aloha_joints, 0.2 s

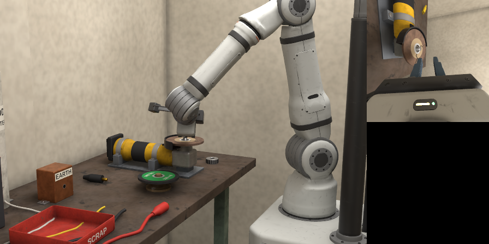R joints -40 5 131 -59 83 50, 407 41 1000, 33 -84 -43, 13 -41 90, 28. Torso joints 374. Camera -270 1374 1313, 46 -87 -20, -89 -47 0
[-0.694, 0.092, 2.288, -1.036, 1.455, 0.878, 0.25, 0.374]

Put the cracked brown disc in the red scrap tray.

[-0.837, 0.332, 2.252, -1.105, 1.676, 1.078, 0.25, 0.374]
